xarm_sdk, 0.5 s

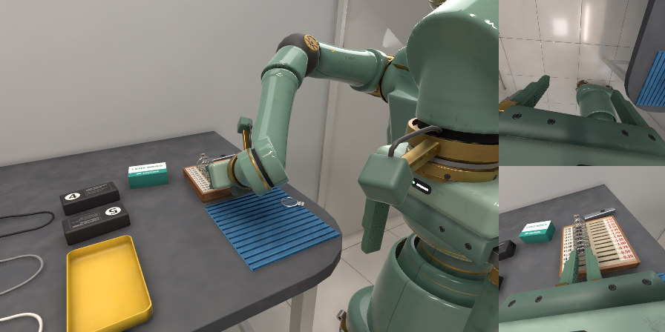R 609 -161 58, 12 -89 -44, -99 -13 0, 13. L 532 282 136, 0 0 -100, 0 -100 0, 110. Camera 752 435 358, -30 -86 -42, -94 33 -1
right.set_servo_cartesian([608.9, -161.2, 57.7, 179.6, -63.8, -81.9])
right.set_gripper_position(104)
left.set_servo_cartesian([531.7, 281.5, 136.4, 180.0, 0.1, 0.0])
left.set_gripper_position(850)

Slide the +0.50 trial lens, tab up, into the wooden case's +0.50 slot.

right.set_servo_cartesian([609.4, -161.7, 49.9, 179.8, -63.8, -82.0])
right.set_gripper_position(81)
left.set_servo_cartesian([531.8, 281.3, 136.4, 180.0, 0.1, 0.0])
